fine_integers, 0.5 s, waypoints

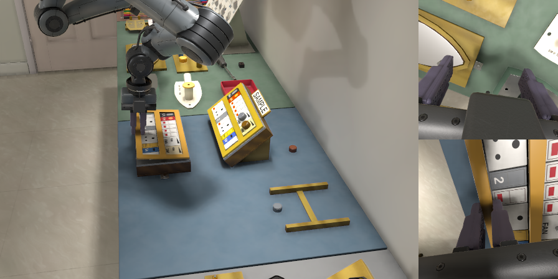R 146 -143 69, -10 1 -100, 99 -6 -10, 15. L 293 357 151, 10 14 -99, 14 -98 -12, 94. Base. Camera 80 -1340 789, 19 82 -54, 97 -23 0
14616,-14286,6937,-22355,-21014,1005,1509,29252,35678,15144,-29994,-1951,-1621,9357,0,0,0

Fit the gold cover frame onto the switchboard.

14616,-14286,6537,-22505,-21105,842,678,29265,35666,15099,-29994,-1949,-1618,9357,-6,2,-1
